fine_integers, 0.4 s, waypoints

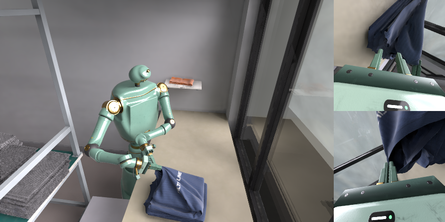R 549 -243 1009, 55 74 -38, -34 -22 -92, 2. L 436 -194 924, 84 -20 -50, 51 2 86, 37. Base. Camera 1209 -857 1877, -62 63 -47, 71 70 1
54918,-24342,100865,-18296,7469,-3224,196,43579,-19401,92394,16060,14649,7091,3705,0,0,0

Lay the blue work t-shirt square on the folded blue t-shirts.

54907,-24337,100866,-18288,7463,-3225,215,43886,-19745,93147,13639,15811,4775,3703,1,3,-5
